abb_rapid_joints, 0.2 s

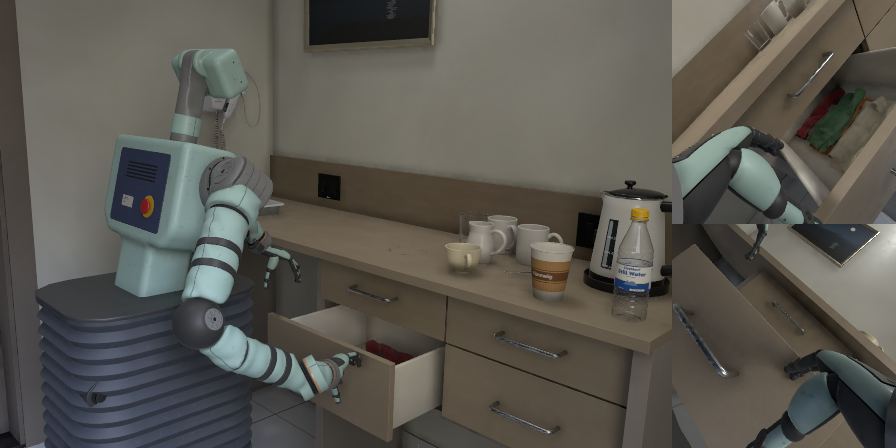R joints -30 25 0 103 -39 27 43, 297 -326 610, 58 16 -80, 77 23 60, 81, tips 13 -11 103, 18 89 104, 3 89 105. L joints 34 17 -55 130 40 -129 104, 368 0 758, 3 -6 -100, -99 15 -4, 81, tips 13 10 103, 18 -89 104, 3 -90 105. Torso joints 163. Base. Camera -674 -1306 1259, 67 71 -20, 73 -69 2
T_ROB_R: MoveAbsJ [-30.0,24.8,0.4,103.1,-39.1,26.9,42.7], vmax, fine, tool0;
T_ROB_R: g_MoveTo 80.6;
T_ROB_R: Set_thumb [12.6,-10.7,103.1];
T_ROB_R: Set_index [17.9,89.3,104.2];
T_ROB_R: Set_middle [3.1,89.4,105.2];
T_ROB_L: MoveAbsJ [34.0,16.7,-54.8,129.7,40.5,-129.2,104.3], vmax, fine, tool0;
T_ROB_L: g_MoveTo 80.6;
T_ROB_L: Set_thumb [12.8,10.4,103.1];
T_ROB_L: Set_index [17.6,-89.5,104.1];
T_ROB_L: Set_middle [3.5,-89.8,105.4];
Set_torso [162.8];
Set_base [0.0,0.0,0.0];

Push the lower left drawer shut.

T_ROB_R: MoveAbsJ [-27.4,22.5,1.0,101.2,-38.7,27.4,41.5], vmax, fine, tool0;
T_ROB_R: Set_thumb [12.7,-10.7,102.8];
T_ROB_R: Set_index [17.8,89.2,104.2];
T_ROB_R: Set_middle [1.8,94.6,104.2];
T_ROB_L: MoveAbsJ [34.0,16.8,-54.8,129.7,40.5,-129.1,104.3], vmax, fine, tool0;
T_ROB_L: Set_thumb [12.9,11.1,102.8];
T_ROB_L: Set_index [17.5,-89.5,104.3];
T_ROB_L: Set_middle [3.6,-90.0,105.4];
Set_base [0.1,-0.1,0.0];
